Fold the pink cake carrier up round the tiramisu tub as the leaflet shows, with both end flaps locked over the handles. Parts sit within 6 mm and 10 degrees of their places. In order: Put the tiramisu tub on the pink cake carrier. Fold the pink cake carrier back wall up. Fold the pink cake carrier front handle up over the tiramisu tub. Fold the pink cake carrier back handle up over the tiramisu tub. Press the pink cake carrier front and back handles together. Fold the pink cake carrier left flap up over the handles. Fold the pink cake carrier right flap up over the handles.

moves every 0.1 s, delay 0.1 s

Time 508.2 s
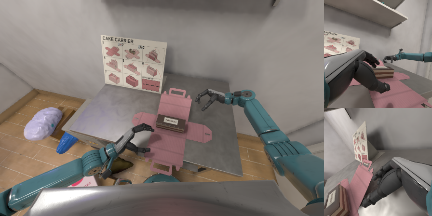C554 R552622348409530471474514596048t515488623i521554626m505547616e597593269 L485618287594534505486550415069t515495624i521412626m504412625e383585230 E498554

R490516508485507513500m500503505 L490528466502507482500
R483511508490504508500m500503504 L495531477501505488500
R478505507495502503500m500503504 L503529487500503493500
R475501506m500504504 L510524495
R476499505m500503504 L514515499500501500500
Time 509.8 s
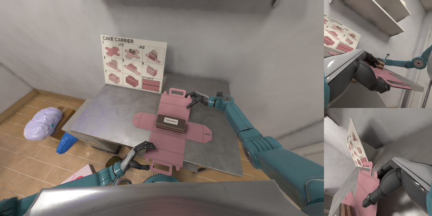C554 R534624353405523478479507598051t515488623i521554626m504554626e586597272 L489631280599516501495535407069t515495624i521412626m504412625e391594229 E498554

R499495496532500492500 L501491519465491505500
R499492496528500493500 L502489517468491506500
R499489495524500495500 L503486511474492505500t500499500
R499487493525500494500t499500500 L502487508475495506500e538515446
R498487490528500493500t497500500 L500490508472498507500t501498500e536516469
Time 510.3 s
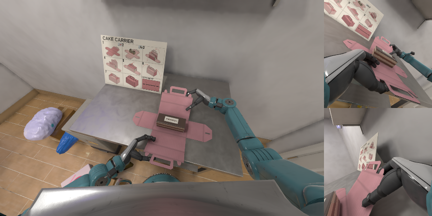C554 R534620352409541493477465591052t517488623i521555626m504554626e585602264 L491625286597526502506486401069t514496624i521412626m504412625e398596209 E498554

R497487489532500493500t495501500 L500492511469499508500e522515502
R496488485538500491500t492501499i501498499 L501493514464499509500e514518532
R495488482542500490500t488502499 L502493516461499510500t503499500e515520552
R495492482539499491500t485503499 L502494515466499509500m499498500
R496495486531499493500 L502497512475500507500
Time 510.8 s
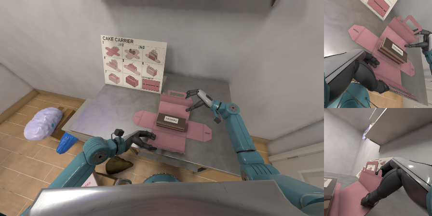C554 R532613345417550525467420550049t518490623i522554625m504554626e580607252 L491621293592536484514432428067t514494624i521412626m505413625e408605225 E498554

R498498493517499497500 L501500506487501504500m498497500
R499499499502499501500t490498499i499501501 L500499501498500501500t503499501
R500496501482499505500t491503500i498501501 L498494499510497500500
R500493501466499509500t492506500i497502501 L498487500521495500500t503500500
R500491498459499511500t497501499e526491502 L501480506530496496500t502500500
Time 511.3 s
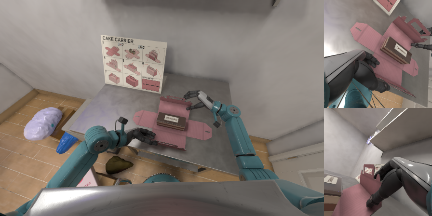C554 R532611343415550519470426560046t504494623i520556626m504554626e582607251 L491618294591539489519436426068t516494625i521412626m503411625e409605225 E498554

R500491496457499512500t501496499i500499499 L503476513537498492500m501501500
R498490491454499513500i502498498 L505475520542500490500
R496488485453499513500t502496500i503498499 L506475525544500489500t501500500
R495487481455500513500i503496498 L507478528542500489500
R495488481460500512500i502496499 L506482527537499490500t500499500
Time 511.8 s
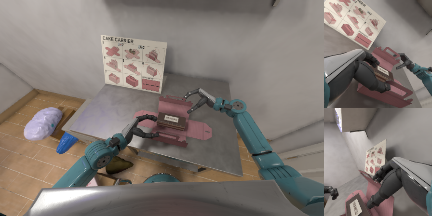C554 R530604335406528483479490597050t505489622i522554625m504554626e597601251 L494605306597521513513502401069t517496625i521412626m504411625e405603220 E498554

R497492488476500508500t501500500i500499500m499500499 L503490517522499493500
R499497496491500503500i499502501 L501497506
Ri498503501m499499498 L501500501501500499500t499498500
Rm500498498 L500500500
Rm501497499 Lt498498500
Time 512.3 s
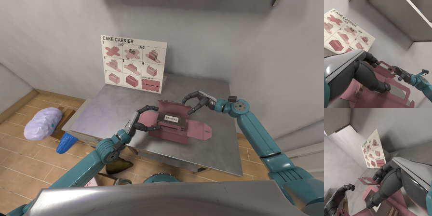C554 R529602332404517478479510597050t506489622i521554625m503555624e600600250 L495602310598512517514521403069t517495625i521412626m504411625e404603225 E498554

R500500500499500500500 L500499501501500500500
R500499501494500502500m502498501 L501496505506499498500
R500499502488500504500m501499502 L502494511513498496500t498498500
R500500501483500504500m501500502 L503493514517497495500
R500500499480500504500m499501501 L503493516519497495500
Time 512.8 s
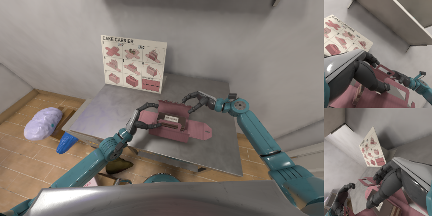C554 R529601332403509475478525594050t506489622i521554625m505553626e601598251 L496599314598504521518536408069t515495624i521412626m504411625e406604230 E498554

R499501496480500505500m498502500 L503494515518499495500
R498502493480500505500m497502498 L503495514516500496500t499498500
R498502491482500504500m497503498 L503497511512500497500
R498502491485500504500m498501498 L503499508508500498500t499498500
R499501494491500503500m501499498 L501500505
